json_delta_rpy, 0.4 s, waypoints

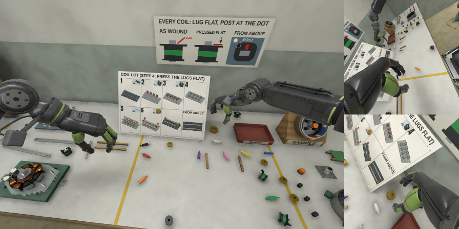R 636 -152 922, 0 1 -100, 85 53 1, 62, tips 15 9 124, 24 87 126, 6 87 125, -10 40 66, -21 39 59. L 360 250 1005, -1 1 -100, -36 93 1, 33, tips 15 -23 124, 24 -70 125, 6 -71 125, -10 -40 66, -22 -39 59. Base. Head 6 41. Camera 107 10 1382, 75 7 -66, 10 -100 0

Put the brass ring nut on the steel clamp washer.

{"right": {"position": {"x": 19.2, "y": 4.4, "z": -57.1}, "rotation": {"roll": 0.0, "pitch": -0.5, "yaw": -0.5}, "grip": 0.61, "thumb": {"thumb_x": 0.0, "thumb_y": 3.9, "thumb_z": 0.0}, "index": {"index_x": 0.0, "index_y": -0.5, "index_z": 0.0}, "middle": {"middle_x": 0.0, "middle_y": -2.2, "middle_z": 0.0}, "ring": {"ring_x": -0.1, "ring_y": -0.1, "ring_z": 0.0}, "little": {"little_x": -0.1, "little_y": -0.2, "little_z": -0.2}}, "left": {"position": {"x": -0.1, "y": -0.2, "z": 0.1}, "rotation": {"roll": -0.1, "pitch": -0.1, "yaw": 0.0}, "thumb": {"thumb_x": 0.2, "thumb_y": 0.4, "thumb_z": 0.0}, "index": {"index_x": 0.0, "index_y": -0.1, "index_z": 0.0}, "middle": {"middle_x": -0.2, "middle_y": -0.6, "middle_z": -0.1}, "ring": {"ring_x": 0.0, "ring_y": -0.1, "ring_z": -0.6}, "little": {"little_x": 0.4, "little_y": -0.3, "little_z": -0.8}}, "base": {"forward": 0.0, "left": 0.1, "turn_left": 0.0}, "head": {"pan": 0.1, "tilt": 0.0}}
